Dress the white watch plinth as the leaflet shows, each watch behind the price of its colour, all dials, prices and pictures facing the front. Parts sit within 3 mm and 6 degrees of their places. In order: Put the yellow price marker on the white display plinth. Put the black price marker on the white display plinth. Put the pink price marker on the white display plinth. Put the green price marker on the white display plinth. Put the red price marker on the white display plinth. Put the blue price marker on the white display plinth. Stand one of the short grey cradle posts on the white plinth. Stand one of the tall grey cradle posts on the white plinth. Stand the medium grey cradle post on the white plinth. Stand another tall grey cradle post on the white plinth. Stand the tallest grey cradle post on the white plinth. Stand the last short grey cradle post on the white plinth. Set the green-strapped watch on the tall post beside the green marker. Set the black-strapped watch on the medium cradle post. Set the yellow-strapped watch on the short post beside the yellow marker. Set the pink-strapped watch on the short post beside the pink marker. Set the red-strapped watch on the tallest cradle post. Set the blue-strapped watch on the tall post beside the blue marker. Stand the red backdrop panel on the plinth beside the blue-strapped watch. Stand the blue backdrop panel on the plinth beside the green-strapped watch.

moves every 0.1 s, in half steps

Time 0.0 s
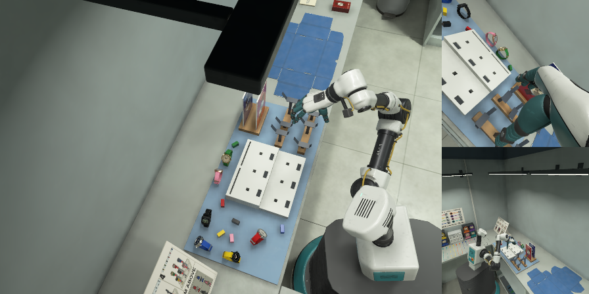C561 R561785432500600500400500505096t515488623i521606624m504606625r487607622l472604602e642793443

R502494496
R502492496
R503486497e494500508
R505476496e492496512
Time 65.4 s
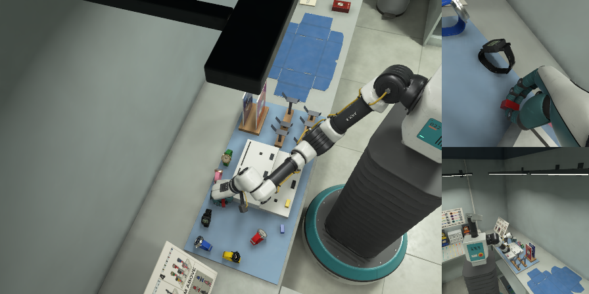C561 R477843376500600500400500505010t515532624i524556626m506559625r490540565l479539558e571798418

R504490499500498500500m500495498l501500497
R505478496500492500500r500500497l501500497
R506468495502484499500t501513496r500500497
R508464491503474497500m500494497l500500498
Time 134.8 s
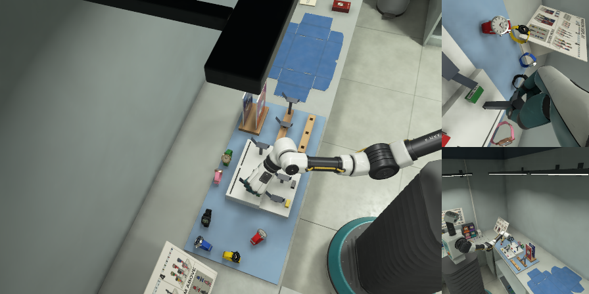C561 R504819382452584526464508407002t515534624i516556625m507545562r490543556l478542551e612777383

R495496510483500493500
R496496511483500493500
R498496507485500495500
R500496503
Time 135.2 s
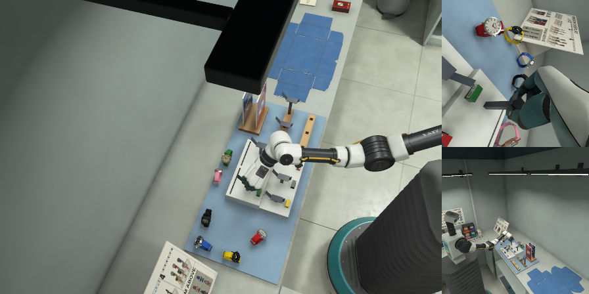C561 R503819384456588516464499407002t515534624i516556625m507545562r490543556l478542551e609773388

R503496500496500498500
hold
hold
R502500499
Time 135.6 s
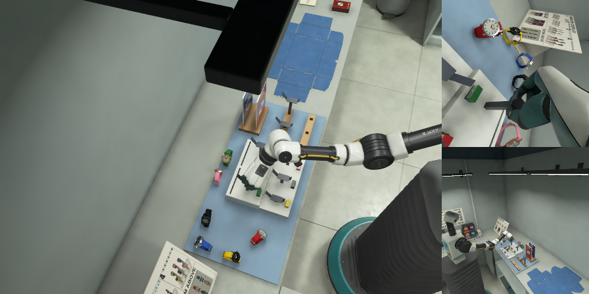C561 R503819384457589515464498407002t515534624i516556625m507545562r490543556l478542551e608772389

R498504501
R500510503
R500514503
R501512502
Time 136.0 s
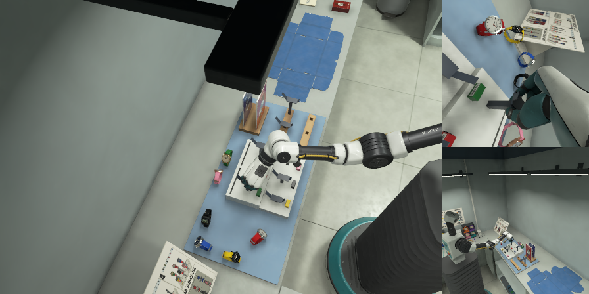C561 R503822385457589515464498407002t515534624i516556625m507545562r490543556l478542551e608771390

R502504499
hold
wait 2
R503498497t501506498i501494498
Rt501500500i500499500
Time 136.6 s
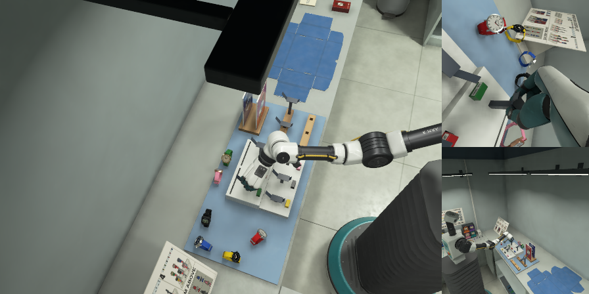C561 R503823385457589515464498407002t515534624i516556625m507545562r490543556l478542551e607771390

Rt500498500i500502500
Rt500496500i499504500
Rt500490500i499513499m500500502r500499502l500499501
Rt500486500i499517499m500497504r500498505l500500503
